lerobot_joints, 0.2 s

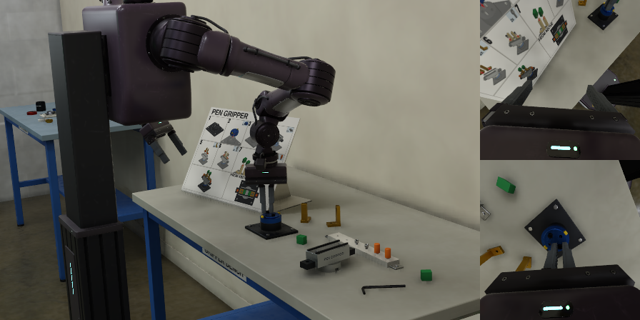R joints 70 15 -103 93 -72 -20 110, 376 -7 61, 0 1 -100, -83 55 0, 9. L joints -24 127 -59 123 29 18 -117, 277 393 156, 37 -45 -82, -77 -64 0, 110. Torso joints 830. Base. Camera -551 -1636 621, 45 86 -22, 88 -47 -5
{"right_j1.pos": 70.5, "right_j2.pos": 15.3, "right_j3.pos": -103.1, "right_j4.pos": 93.3, "right_j5.pos": -72.0, "right_j6.pos": -20.1, "right_j7.pos": 110.4, "right_grip.pos": 8, "left_j1.pos": -24.1, "left_j2.pos": 126.6, "left_j3.pos": -59.1, "left_j4.pos": 122.6, "left_j5.pos": 29.4, "left_j6.pos": 18.3, "left_j7.pos": -117.2, "left_grip.pos": 100, "t1.pos": 830.3, "forward.pos": 0.0, "left.pos": 0.0, "turn_left.pos": 0.0}

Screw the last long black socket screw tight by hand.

{"right_j1.pos": 70.1, "right_j2.pos": 15.1, "right_j3.pos": -102.6, "right_j4.pos": 92.9, "right_j5.pos": -73.0, "right_j6.pos": -20.2, "right_j7.pos": 137.0, "right_grip.pos": 0, "left_j1.pos": -24.0, "left_j2.pos": 126.8, "left_j3.pos": -59.2, "left_j4.pos": 122.8, "left_j5.pos": 29.5, "left_j6.pos": 18.3, "left_j7.pos": -117.1, "left_grip.pos": 100, "t1.pos": 829.5, "forward.pos": -0.1, "left.pos": -0.1, "turn_left.pos": 0.0}
